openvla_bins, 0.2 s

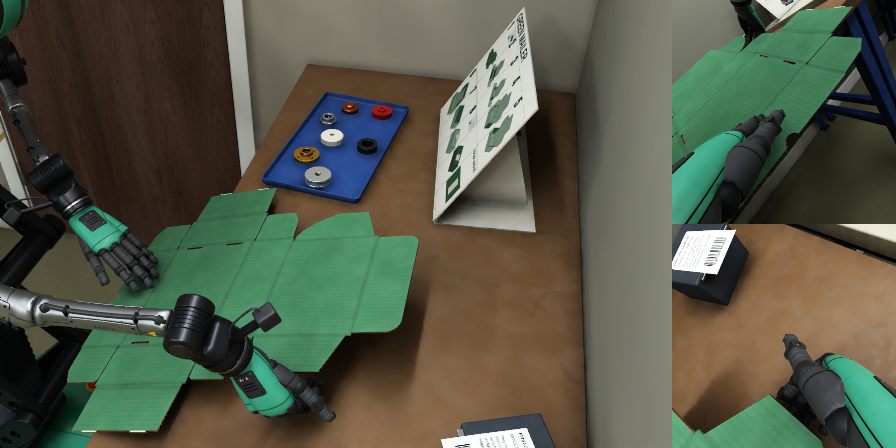R -34 216 1032, 54 -2 84, 29 94 -16, 0, tips 55 104 74, 21 61 126, 4 57 125, -12 57 122, -34 59 109. L -411 103 1331, 16 84 52, -77 -22 60, 30, tips 56 -104 74, 27 -144 97, 4 -155 100, -17 -145 97, -39 -120 88. Base. Camera 1656, 0 -77 -64

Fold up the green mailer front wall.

131 118 141 128 128 128 0 128 128 128 128 128 128 128 128 128 128 128 128 128 128 128 128 125 125 128 128 128 77 128 128 128 128 128 128 128 128 128 128 128 128 128 128 128 128 128 128
